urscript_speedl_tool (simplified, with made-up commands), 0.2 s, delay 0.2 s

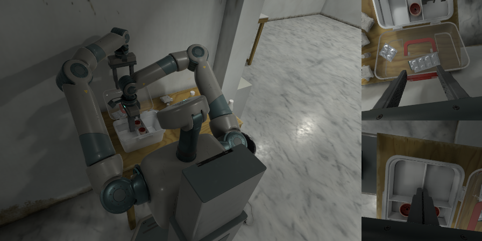R -177 806 807, 0 100 0, -50 0 87, 1. L -240 679 1006, 0 100 0, -87 0 -49, 70. Base. Camera 903, 6 67 74, 100 -9 0

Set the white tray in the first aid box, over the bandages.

right: speedl(in_tool([0.000, 0.000, 0.000, 0.01, -0.01, 0.01]), a=5)
right: rq_move(173)
left: speedl(in_tool([0.000, 0.000, 0.000, 0.00, 0.00, 0.00]), a=5)
left: rq_move(117)
set_base([0.000, 0.000, 0.00])
